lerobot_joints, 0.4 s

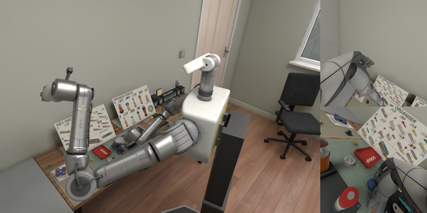R joints 41 29 -83 86 4 -59 91, 613 -68 5, 3 1 -100, 100 5 3, 31, tips 14 18 123, 16 83 124, 7 47 80, -11 43 72. L joints 48 57 1 122 67 -89 91, 642 279 648, 27 -73 -62, -92 -38 5, 104, tips 9 10 133, 25 -112 135, 6 -113 135, -11 -113 131. Torso joints 887. Base. Camera -113 878 1152, 34 -77 -53, -90 -43 5
{"right_j1.pos": 40.6, "right_j2.pos": 28.9, "right_j3.pos": -82.9, "right_j4.pos": 85.5, "right_j5.pos": 3.7, "right_j6.pos": -58.8, "right_j7.pos": 90.9, "right_grip.pos": 30, "right_thumb_x.pos": 14.2, "right_thumb_y.pos": 17.8, "right_thumb_z.pos": 122.9, "right_index_x.pos": 16.1, "right_index_y.pos": 83.4, "right_index_z.pos": 124.0, "right_middle_x.pos": 6.8, "right_middle_y.pos": 47.3, "right_middle_z.pos": 80.1, "right_ring_x.pos": -10.9, "right_ring_y.pos": 43.5, "right_ring_z.pos": 71.5, "left_j1.pos": 48.0, "left_j2.pos": 57.0, "left_j3.pos": 0.8, "left_j4.pos": 121.7, "left_j5.pos": 67.1, "left_j6.pos": -89.5, "left_j7.pos": 91.2, "left_grip.pos": 100, "left_thumb_x.pos": 8.8, "left_thumb_y.pos": 9.9, "left_thumb_z.pos": 133.1, "left_index_x.pos": 24.9, "left_index_y.pos": -112.5, "left_index_z.pos": 134.8, "left_middle_x.pos": 6.5, "left_middle_y.pos": -112.5, "left_middle_z.pos": 135.3, "left_ring_x.pos": -11.4, "left_ring_y.pos": -113.3, "left_ring_z.pos": 131.3, "t1.pos": 886.8, "forward.pos": 0.0, "left.pos": 0.0, "turn_left.pos": 0.0}

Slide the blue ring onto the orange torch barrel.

{"right_j1.pos": 40.7, "right_j2.pos": 28.5, "right_j3.pos": -83.1, "right_j4.pos": 85.0, "right_j5.pos": 3.8, "right_j6.pos": -59.0, "right_j7.pos": 90.7, "right_grip.pos": 23, "right_thumb_x.pos": 15.2, "right_thumb_y.pos": 22.8, "right_thumb_z.pos": 121.9, "right_index_x.pos": 17.3, "right_index_y.pos": 77.3, "right_index_z.pos": 123.2, "right_middle_x.pos": 7.2, "right_middle_y.pos": 47.3, "right_middle_z.pos": 80.3, "right_ring_x.pos": -10.9, "right_ring_y.pos": 43.5, "right_ring_z.pos": 71.0, "left_j1.pos": 48.0, "left_j2.pos": 57.0, "left_j3.pos": 0.7, "left_j4.pos": 121.6, "left_j5.pos": 67.1, "left_j6.pos": -89.4, "left_j7.pos": 91.2, "left_grip.pos": 100, "left_thumb_x.pos": 8.8, "left_thumb_y.pos": 9.9, "left_thumb_z.pos": 133.1, "left_index_x.pos": 24.9, "left_index_y.pos": -112.5, "left_index_z.pos": 134.8, "left_middle_x.pos": 6.5, "left_middle_y.pos": -112.5, "left_middle_z.pos": 135.3, "left_ring_x.pos": -11.4, "left_ring_y.pos": -113.3, "left_ring_z.pos": 131.3, "t1.pos": 886.6, "forward.pos": 0.0, "left.pos": 0.2, "turn_left.pos": 0.0}
